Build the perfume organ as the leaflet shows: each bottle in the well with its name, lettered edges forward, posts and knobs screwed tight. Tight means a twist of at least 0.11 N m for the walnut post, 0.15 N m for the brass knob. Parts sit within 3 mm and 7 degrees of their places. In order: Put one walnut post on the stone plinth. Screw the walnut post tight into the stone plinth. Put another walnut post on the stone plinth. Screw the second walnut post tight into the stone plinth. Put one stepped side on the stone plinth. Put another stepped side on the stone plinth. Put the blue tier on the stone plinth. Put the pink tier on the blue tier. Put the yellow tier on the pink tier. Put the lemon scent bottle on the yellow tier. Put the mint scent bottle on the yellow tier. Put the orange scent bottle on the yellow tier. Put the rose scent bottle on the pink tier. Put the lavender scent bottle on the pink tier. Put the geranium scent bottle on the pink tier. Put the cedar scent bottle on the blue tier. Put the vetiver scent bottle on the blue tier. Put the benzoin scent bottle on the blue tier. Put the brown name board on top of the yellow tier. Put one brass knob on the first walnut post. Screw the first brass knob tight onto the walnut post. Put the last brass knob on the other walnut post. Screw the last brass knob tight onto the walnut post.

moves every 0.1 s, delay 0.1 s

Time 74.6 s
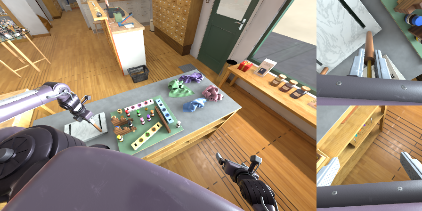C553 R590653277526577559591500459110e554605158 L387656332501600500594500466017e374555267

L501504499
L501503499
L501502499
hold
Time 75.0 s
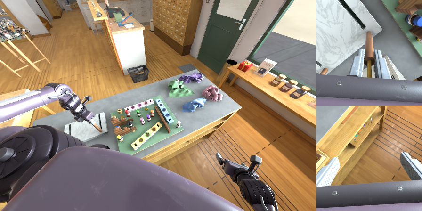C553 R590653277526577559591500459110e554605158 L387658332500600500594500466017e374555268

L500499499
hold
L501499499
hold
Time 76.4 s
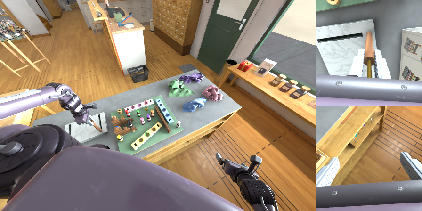C553 R590653277526577559591500459110e554605158 L388658332500600500511500401017e374551270

L501499499501551500500
L501499499501551500500e500497501
L501499498501552500500
L501499498501551500500
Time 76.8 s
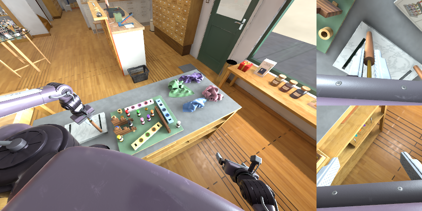C553 R590653277526577559591500459110e554605158 L388658332500600500437500423017e374550271

L501499498501551500500
L501499498501551499500e500498500
L501499498501551499500
L501499498501551499500
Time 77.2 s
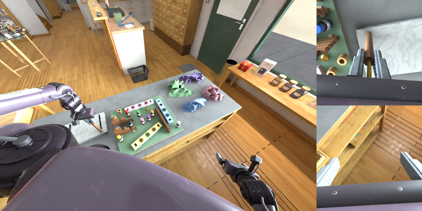C553 R590653277526577559591500459110e554605158 L388658332500600500402500481017e375548271

L501499498501552499500e500498500
L501499498501552499500
L501499498501551499500
L501499498501551500500
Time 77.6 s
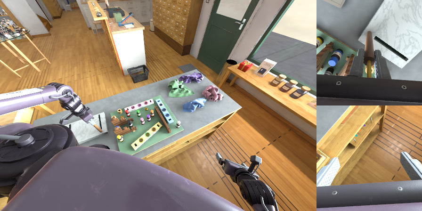C553 R590653277526577559591500459110e554605158 L387658332500600500424500564017e375547272

L501499498501551500500e501498502
L501499498500548500510
L501499498500530500509
L501499498500511500500
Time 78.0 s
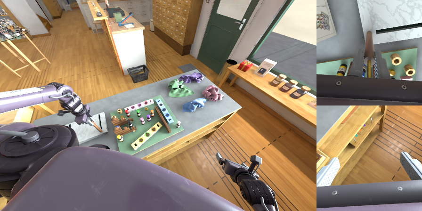C553 R590653277526577559591500459110e554605157 L388658332500600500481500598017e375545273

hold
hold
hold
hold
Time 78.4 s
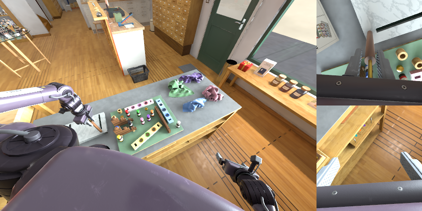C553 R590653277526577559591500459110e554605158 L388658332500600500500500600026e375545273

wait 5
L500499498
hold
hold
L500499499
L500499499501496500500
L501499499500477500500
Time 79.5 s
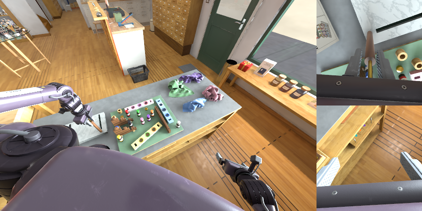C553 R590653277526577559591500459110e554605158 L387658332500600500499500600026e375545273

L501499499500457500500e499505498
L500499499500449500500
L500499499500448500500
L500499498500447500500e499504497
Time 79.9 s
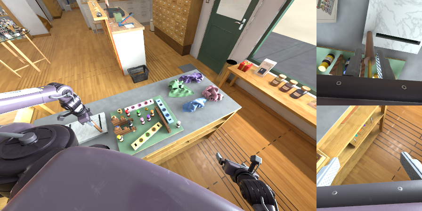C553 R590653277526577559591500459110e554605158 L387658332500600500439500579026e375546272

L500499498500447500500
L501498499500447500500
L501499499500447500500e499505498
L501499499500447500500
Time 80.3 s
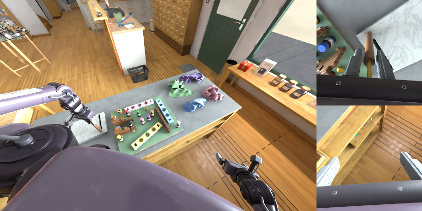C553 R590653277526577559591500459110e554605158 L388658332500600500401500510026e374547271

L500499499500447500500
L500499498500447500500
L500499499500447500500e498506496
L500499499500447500500
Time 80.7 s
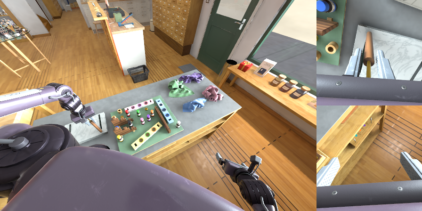C553 R590653277526577559591500459110e554605158 L388658332500600500424500435026e374549270

L501499499500447500500
L501499498500447500500
L501499499500447500500e501506499
L500499499500447499500
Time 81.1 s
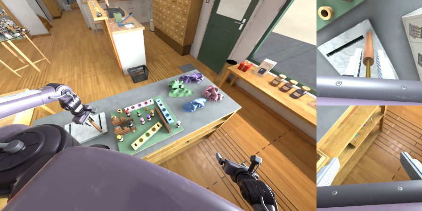C553 R590653277526577559591500459110e554605158 L388658332500600500496500400026e374551269

L500499499500447499500
L500499498499447500500e500505498
L501499498499447500500
L501499499500447500500
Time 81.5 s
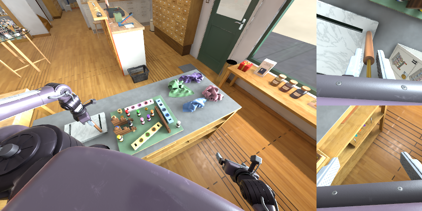C553 R590652277526577559591500459110e554604158 L387657332500600500570500429026e374553268

L501499499500447500500e500505496
L500499499500447500500
L500499499500447500500e500506497
L501499499500447500500
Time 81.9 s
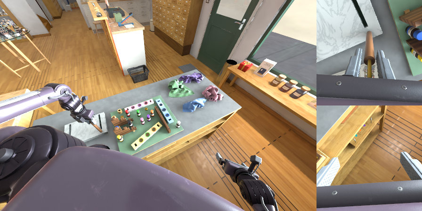C553 R590653277526577559591500459110e554605158 L387658332500600500600500502026e374555267

L501499499500447499500e500506497
L500499498500447499500
L500499499500451500474e500506496
L500499498500469500500
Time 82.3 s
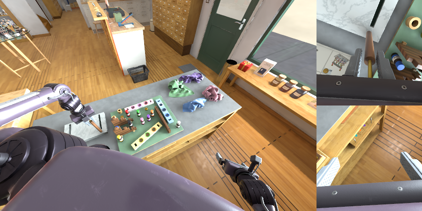C553 R590653277526577559591500459110e554605158 L387658332500600500567499574026e374558266

L501499499500493500500
L501499499500521500500
L500499498500543500500e500497502
L500499498500553500500
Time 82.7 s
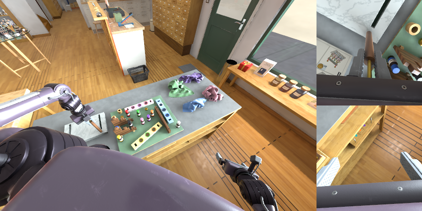C553 R590653277526577559591500459110e554605158 L387658332500600500571500570017e374558266

L500499498500554500500
L501499498500553500500e500495502
L501499498501554500500
L501499498501554500500
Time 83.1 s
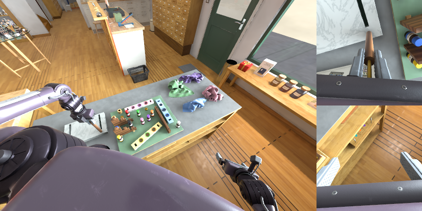C553 R590653277526577559591500459110e554605158 L387658332500600500600500495017e374556267

L501499498501554500500e500495502
L501499498501554500500
L501499498501554500500
L501499498501554500500e501496501
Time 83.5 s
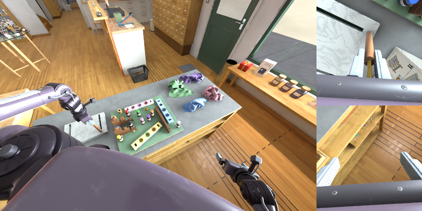C553 R590653277526577559591500459110e554605157 L387658332500600500564500423017e374553268

L501499498501554500500
L501499498501554500500
L501499498500554500500e499497502
L501499498500554500500
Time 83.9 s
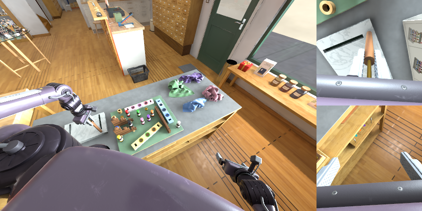C553 R590653277526577559591500459110e554605157 L387658332500600500486500401017e374551269

L501499498501554500500
L501499498501554500500
L501499498500554500500e499498500
L501499498500553500500
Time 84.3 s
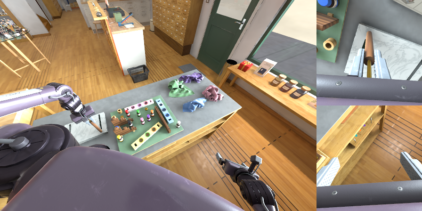C553 R590653277526577559591500459110e554605157 L387658332500600500418500443017e374549270

L501499498501553500500
L501499498501554500500
L501499498501554500500e500497500
L501499498501554500500
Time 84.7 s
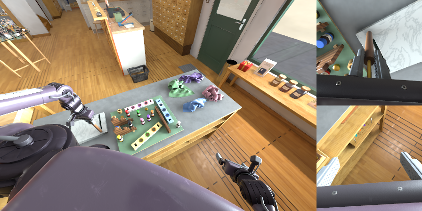C553 R590653277526577559591500459110e554605157 L387658332500600500402500522017e374548271

L501499498501554499500
L501499498501554499500
L501499498501554500500e500498500
L501499498501554500500
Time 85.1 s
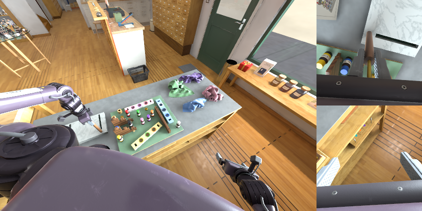C553 R590653277526577559591500459110e554605157 L387658332500600500450500587017e375546272

L501498498500550499510
L501498498500531499500
L501498498501511500500
hold
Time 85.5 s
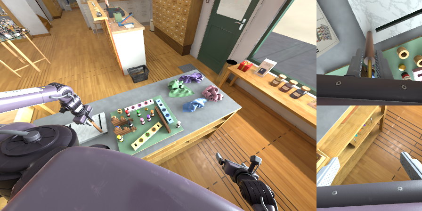C553 R590653277526577559591500459110e554605157 L388658332500600500507500600027e375545273

L500499499500500499500
hold
hold
hold
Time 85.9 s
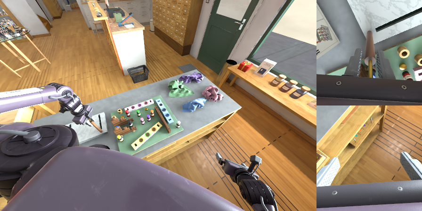C553 R590653277526577559591500459110e554605158 L387658332501600500508500600027e375545273

hold
L501499498500477500500
L501499498500454500500e499506497
L500499499500447500500
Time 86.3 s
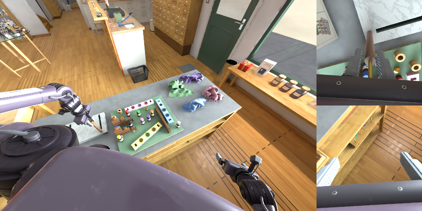C553 R590653277526577559591500459110e554605158 L387658332501600500483500599027e375545273

L500499499500446500500
L500500498499446500500
L501499499499446500500e499505498
L501499499500446500500
